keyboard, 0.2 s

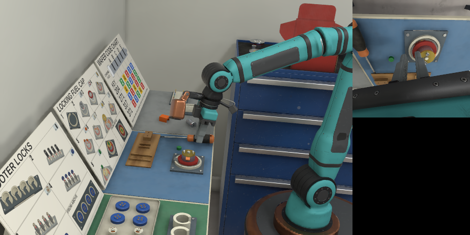R 119 739 1473, -19 98 -3, 15 0 -99, 17. Camera 1627, 2 41 91, 100 -5 0

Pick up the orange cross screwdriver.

> d11 r1 w27 k1 e3 j7 z35
